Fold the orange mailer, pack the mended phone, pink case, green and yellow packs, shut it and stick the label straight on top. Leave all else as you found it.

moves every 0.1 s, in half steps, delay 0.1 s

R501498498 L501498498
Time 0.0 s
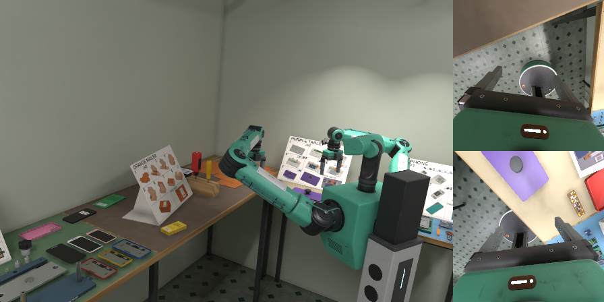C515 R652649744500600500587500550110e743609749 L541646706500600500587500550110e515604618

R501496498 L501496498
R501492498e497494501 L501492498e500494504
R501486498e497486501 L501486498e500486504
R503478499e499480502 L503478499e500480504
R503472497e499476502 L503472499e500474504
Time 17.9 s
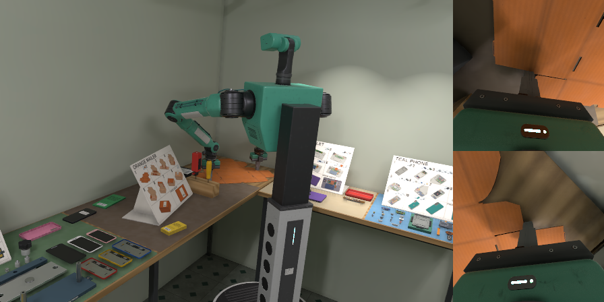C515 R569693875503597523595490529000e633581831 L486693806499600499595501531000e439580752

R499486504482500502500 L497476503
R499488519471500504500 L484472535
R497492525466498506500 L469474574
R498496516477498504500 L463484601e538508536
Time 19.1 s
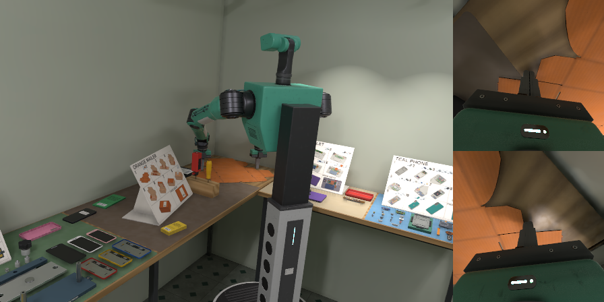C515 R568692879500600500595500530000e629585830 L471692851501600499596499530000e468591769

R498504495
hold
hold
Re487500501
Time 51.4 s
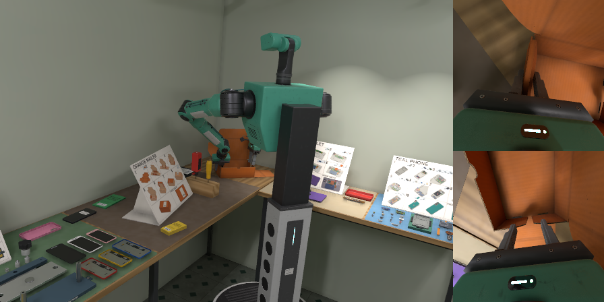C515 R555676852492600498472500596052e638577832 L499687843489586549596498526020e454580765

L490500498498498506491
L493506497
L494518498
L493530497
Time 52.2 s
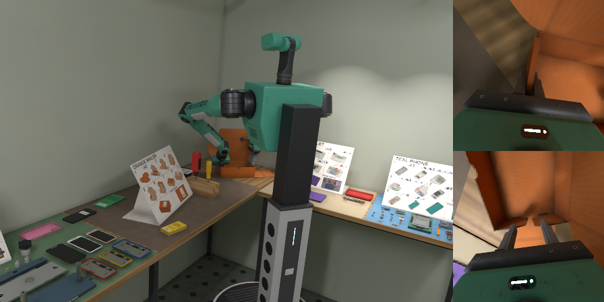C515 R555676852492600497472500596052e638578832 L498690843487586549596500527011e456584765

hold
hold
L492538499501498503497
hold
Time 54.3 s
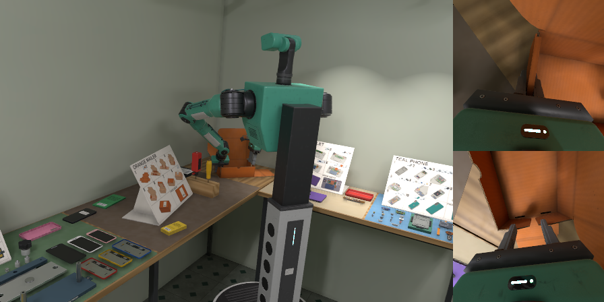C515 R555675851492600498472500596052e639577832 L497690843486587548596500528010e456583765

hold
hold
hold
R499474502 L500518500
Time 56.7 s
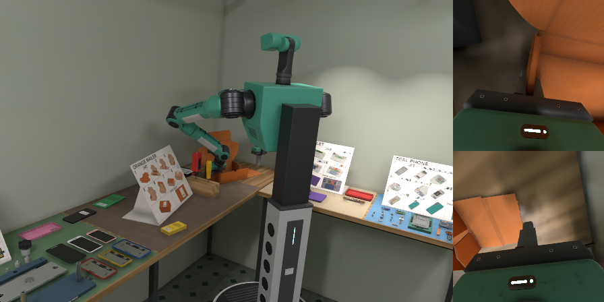C515 R568686871499600498575502566000e638584830 L488690809468587538575499566009e441587751

L498532495
R498500499 L498534495
hold
hold
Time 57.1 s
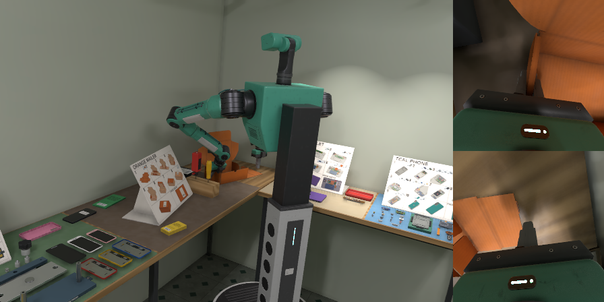C515 R568689871499600499575502566000e636586830 L488690809467587538575500566009e441588751

hold
hold
hold
R503506499503500499500
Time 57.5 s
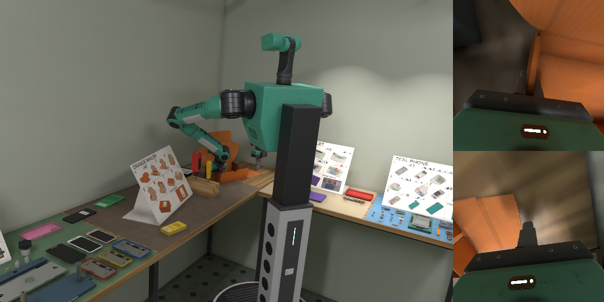C515 R568689871499600499575502566000e636586830 L488690809467587538575500566009e441588751

R504516500504500495500
R501524496504500495500
R494524493504500495500
R487516489503500497500
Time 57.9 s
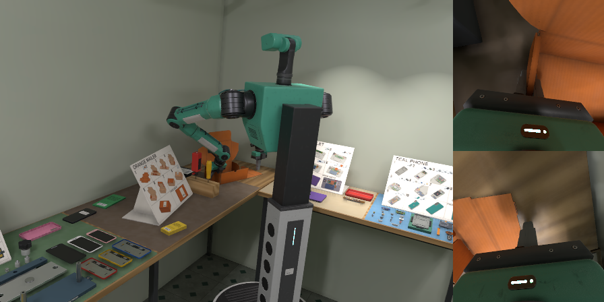C515 R569693871501600501575499566000e635587829 L488690809467587538575500566009e441588751

R484502487502500501500
R484498487495500507500
R490492494487500510500
R493482495480500512500
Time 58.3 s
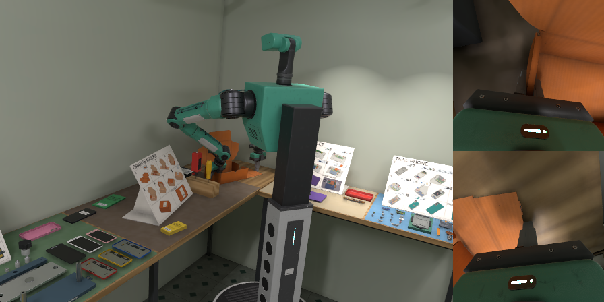C515 R567694869500600500575500566000e634589829 L488690809467587537575500566009e441588751

R491474495475500514500
R490474492471500519500
R487474490468502522500
R484474487465504523500e491516495
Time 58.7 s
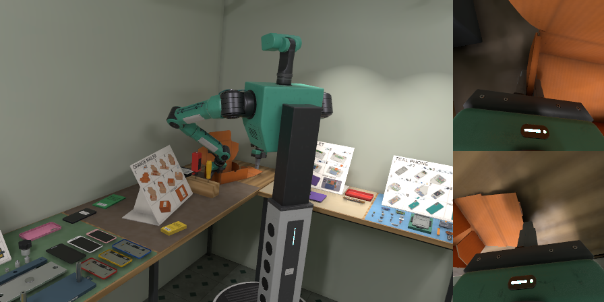C515 R566689868488597481574522563000e636591828 L488690809467587537575500566009e441588751

R479474483463504524500
R470476473465504523500
R460482465468504522500
R457490462471506519500
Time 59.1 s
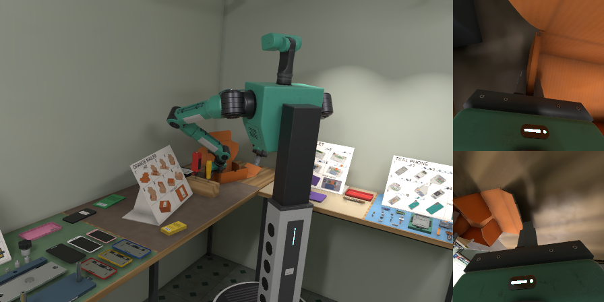C515 R562684864472586458570549552000e633596826 L488690809467587537575500566009e441588751

R460500465475506514500
R473526475483504511500
R478544479488502508516
R488524487
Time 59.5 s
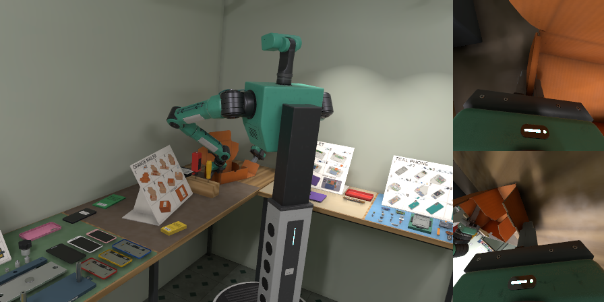C515 R556686859462576447566562542000e628601824 L488690809467587537575500566009e441588751

R492490493497500501535
R495472492497500501500
R490466487497502503534e518484509
R486472482494502504500
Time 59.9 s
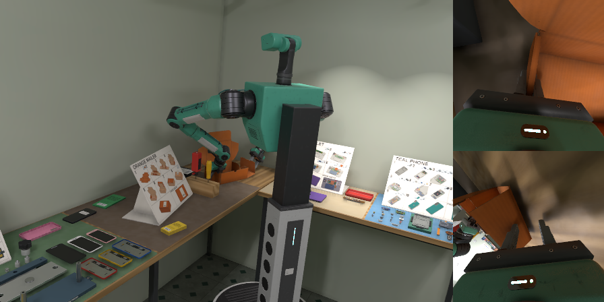C515 R555686857461573444565565539044e627603823 L488690809467587537575500566009e441588751

R479478477494502504515
R472484472494502504500
R467488468495500502500
R464488465
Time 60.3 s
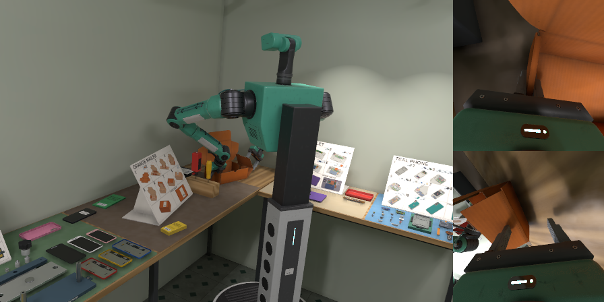C515 R550681852457569442564569535080e631601824 L488690809467587537575500566009e441588751

R461488463500500500488
R461486463503500499500
R458486464503498497483e489488506
R453490471512496492500
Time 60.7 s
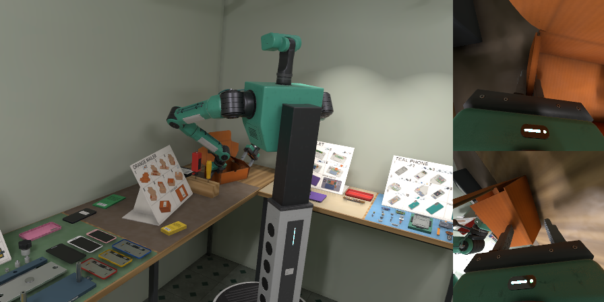C515 R542678845457569442564569535068e631601824 L488690809467587537575500566009e441588751

R451496477525494486495
R465506486551496483500
R480516490576496482500
R491520496583500481494
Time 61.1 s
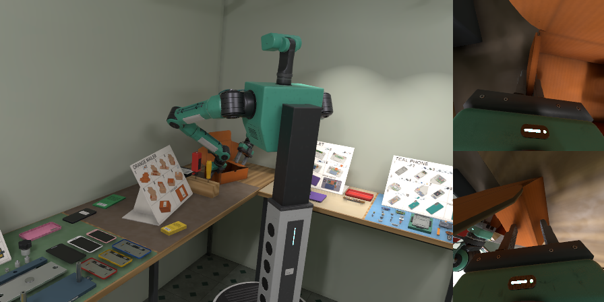C515 R533677840466584458568553550050e629594827 L488690809467587537575500566009e441588751

R492530505580506475500
R490536513573510479500
R488534521558508501500
R489530522540504520488
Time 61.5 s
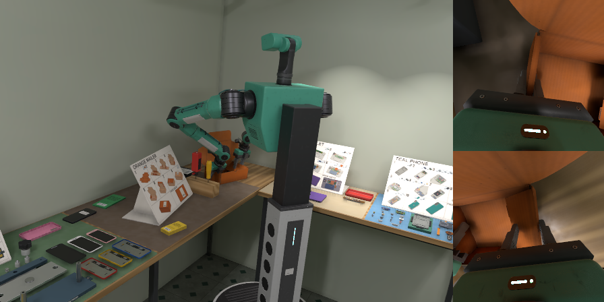C515 R531684841480596519575502566045e621584831 L488690809467587538575500566009e442588751

R498526523528502522500
R496522520521500519482
R506514524
R509506521503500503490
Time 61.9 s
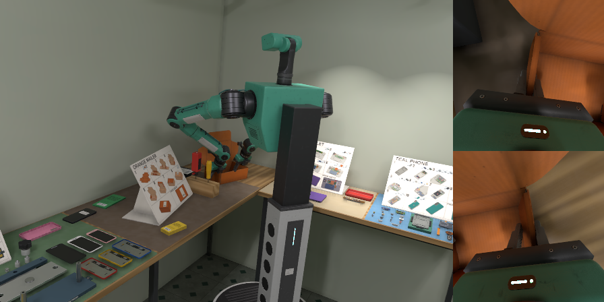C515 R531687845468587536575500566025e626590829 L488690809467587537575500566009e441588751

R507504520503500499490
R506502517503502497490
R506502517503502497490
R505506515503502497490
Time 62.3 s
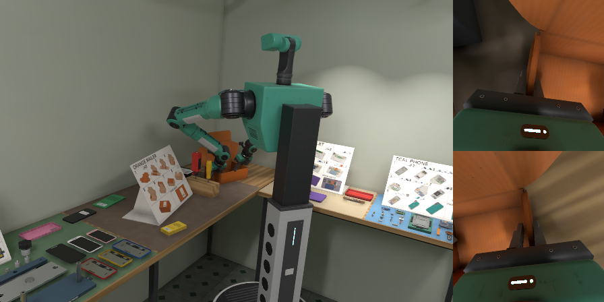C515 R531687846465587536575502566019e629590829 L488690809467587537575500566009e441588751

R505516515
R503530514e487512495
R505542515e483518493
R505554515
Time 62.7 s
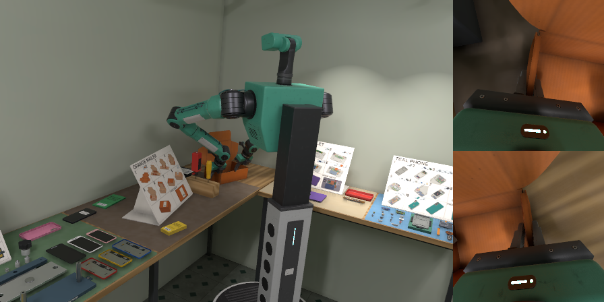C515 R531687846465586536575503566017e628590829 L488690809467587537575500566009e442588751

R507562516
R509564514
R509560514
hold
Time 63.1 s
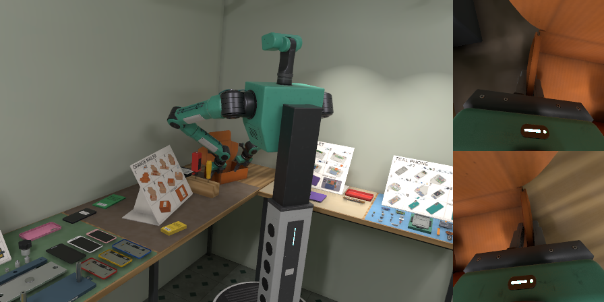C515 R531689846464586538575502566018e627592828 L488690809467587537575500566009e442588751

hold
R509524510500502494505
R507508509500502494504
R507494509 L498530495
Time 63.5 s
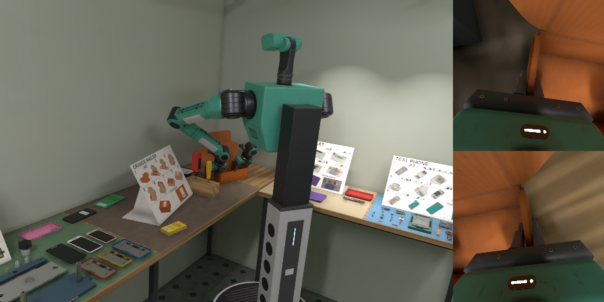C515 R531691846466586537575502566021e627592828 L488690809467587537575500566009e441588751

R503482508503500499489
R503478508e502484505
R502482507
hold
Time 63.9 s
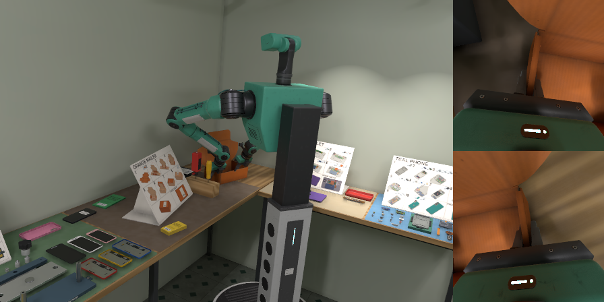C515 R531688847467587537575500566011e627590829 L488690809468587538575498566009e441588750

R503494508499500502497
R503508508
R503520508
R503526508
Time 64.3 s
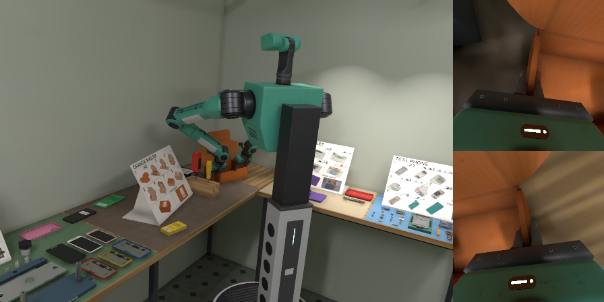C515 R531688847468587538575499566011e627590829 L488690809468587538575499566009e441588751

R503528508
R505536508 L498530495502502501500
R505544508
R506544507
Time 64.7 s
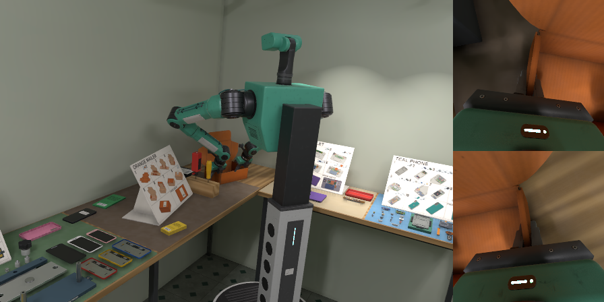C515 R531691847466586537575501566011e627593828 L488690809467587537575500566009e442588751

hold
hold
R505540508
R505536508
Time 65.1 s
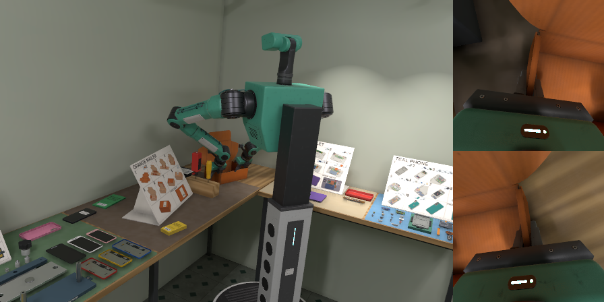C515 R532691847467587537575501566010e627593828 L488690809467587537575500566009e442588751

R503520508e494506498
R502502507503500499495 L498530495
R502496507502500501495
R502494507502502501495
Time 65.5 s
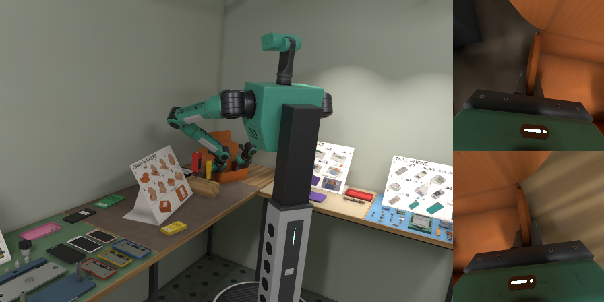C515 R532691847468587537575500566009e626591828 L488690809467587537575500566009e441588751

R500492506501500503495
R500496506501500503495
R500506506
R502516507
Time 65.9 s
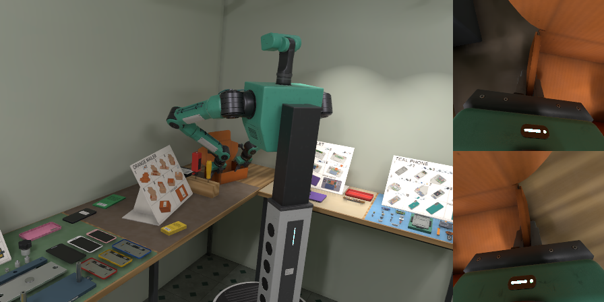C515 R532691847468587537575499566009e626591828 L488690809467587537575500566009e441588751

R502522507
R502530507
R503532508
hold
